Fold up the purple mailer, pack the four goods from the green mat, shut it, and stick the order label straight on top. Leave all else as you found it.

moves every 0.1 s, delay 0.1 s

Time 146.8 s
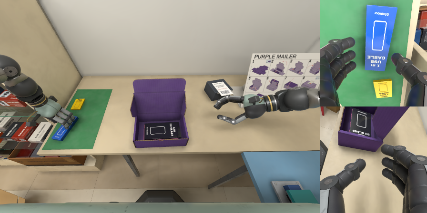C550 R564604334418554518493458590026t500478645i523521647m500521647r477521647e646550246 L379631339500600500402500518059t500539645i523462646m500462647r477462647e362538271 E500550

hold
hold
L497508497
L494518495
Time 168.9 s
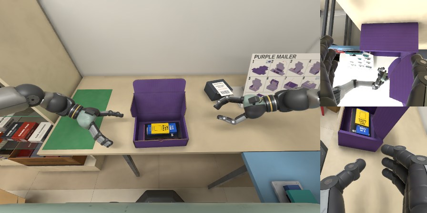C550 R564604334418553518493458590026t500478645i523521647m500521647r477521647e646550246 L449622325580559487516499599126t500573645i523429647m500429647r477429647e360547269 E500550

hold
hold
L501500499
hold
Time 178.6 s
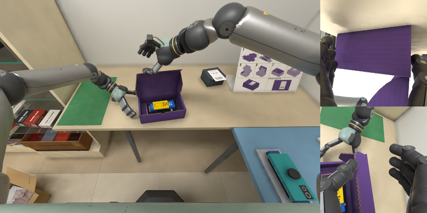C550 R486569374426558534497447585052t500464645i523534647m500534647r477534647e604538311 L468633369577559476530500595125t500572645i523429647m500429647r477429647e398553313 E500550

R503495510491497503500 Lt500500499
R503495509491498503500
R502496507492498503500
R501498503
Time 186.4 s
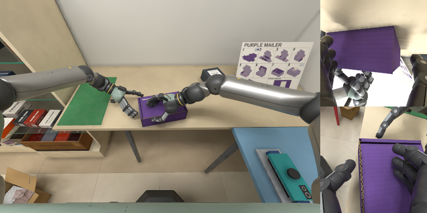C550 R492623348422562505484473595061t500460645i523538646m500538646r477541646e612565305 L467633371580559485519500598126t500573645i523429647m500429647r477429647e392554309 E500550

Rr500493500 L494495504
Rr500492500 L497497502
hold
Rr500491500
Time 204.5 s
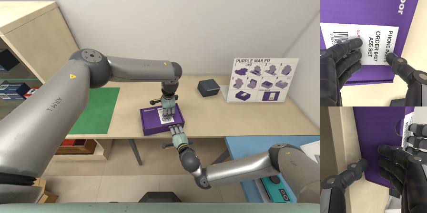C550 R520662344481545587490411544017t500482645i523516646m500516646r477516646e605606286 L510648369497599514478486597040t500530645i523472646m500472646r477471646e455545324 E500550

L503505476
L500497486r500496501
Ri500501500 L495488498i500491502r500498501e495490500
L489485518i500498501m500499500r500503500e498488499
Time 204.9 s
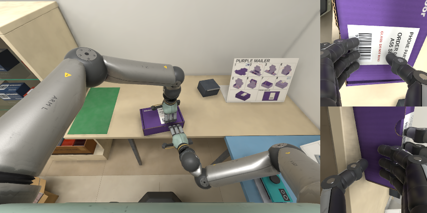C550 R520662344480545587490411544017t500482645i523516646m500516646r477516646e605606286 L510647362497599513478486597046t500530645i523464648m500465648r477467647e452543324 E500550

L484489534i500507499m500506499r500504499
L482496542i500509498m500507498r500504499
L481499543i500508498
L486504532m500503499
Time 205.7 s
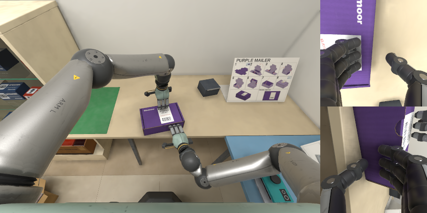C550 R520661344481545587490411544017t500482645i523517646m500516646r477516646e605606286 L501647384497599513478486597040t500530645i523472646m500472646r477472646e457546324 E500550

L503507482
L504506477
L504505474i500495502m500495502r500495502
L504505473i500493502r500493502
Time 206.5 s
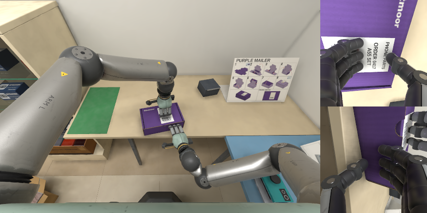C550 R520662344481545587490411544017t500482645i523517646m500516646r477516646e605606286 L505648369497599514478486596037t500530645i523475645m500475646r477475646e450544325 E500550

R500499499 L504505475i500491502m500492502r500492502
R502498493e503501493 L501498479i500491502m500491502r500492502
R506495486e508505483 L496488487i500491502m500491502
R516491486501500500500e518502476 L484478494i500497501m500496500r500498500
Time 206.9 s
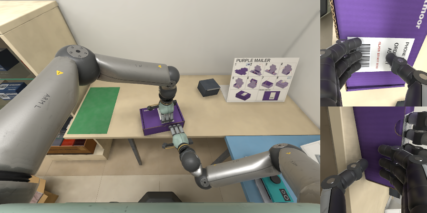C550 R521662342480546587490411545017t500482645i523517646m500517646r477516646e607607282 L506647360497599513478486597043t500530645i523468648m500469648r477468648e447542325 E500550

R527486493503500500500e528492477 L470474497i500504499m500503499r500504499
R535482501504500500500e534478484 L459474498i500506499m500505499r500505499
R538480506503500501500e536469489 L453475499i500505499r500505499
R539480510502500501500e536463490 L451476499m500503499
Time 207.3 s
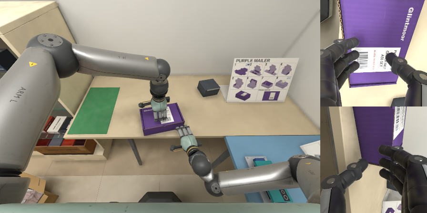C550 R534655341480542588491409541017t500482645i523517646m500517646r477516646e620600275 L492637360497599514478486597042t500530645i523470647m500470647r477470647e430534323 E500550

R541480512502500500500e534460488 L450476499
R540479514 L451475499
R538480515 L453476498e462483483
R525486510 L468484498
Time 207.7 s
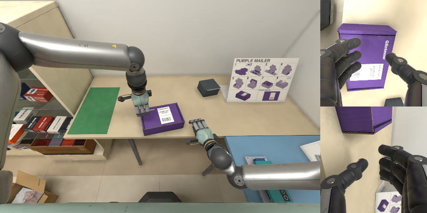C550 R552647346480540589491409539017t500482645i523517646m500517646r477516646e634582268 L471626359498599514478486597040t500530645i523471647m500472646r477472647e411527317 E500550

hold
R500499500
L501500500
hold
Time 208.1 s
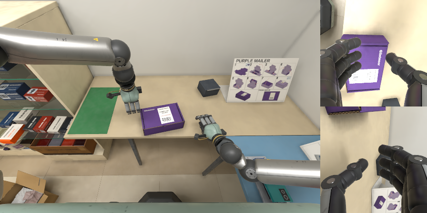C550 R557644349480541589491409540017t500482645i523517646m500517646r477516646e636579267 L466624359497599514478486597040t500530645i523471647m500472646r477472647e409526315 E500550

hold
hold
R499499497
hold
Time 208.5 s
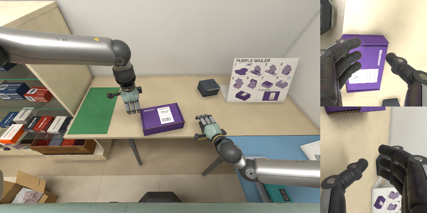C550 R556644348480541589491409540017t500482645i523517646m500517646r477516646e636579267 L466623359497599514478486597040t500530645i523471647m500472646r477472647e409526315 E500550

R500499499
hold
hold
hold
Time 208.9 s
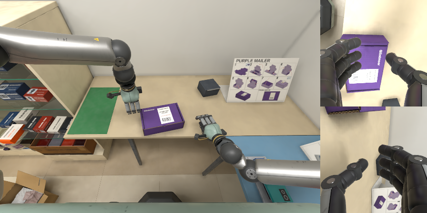C550 R557644348480541589491409540017t500482645i523517646m500517646r477516646e636579266 L466623359497599514478486597040t500530645i523471647m500472646r477472647e409526315 E500550

hold
hold
hold
hold
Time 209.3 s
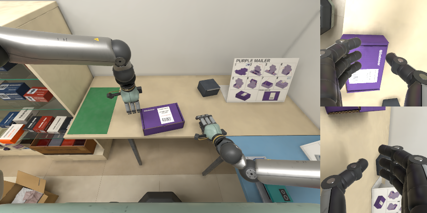C550 R557644348480541589491409540017t500482645i523517646m500517646r477516646e636579266 L466624359497599514478486597040t500530645i523471647m500472646r477472647e409526315 E500550

done
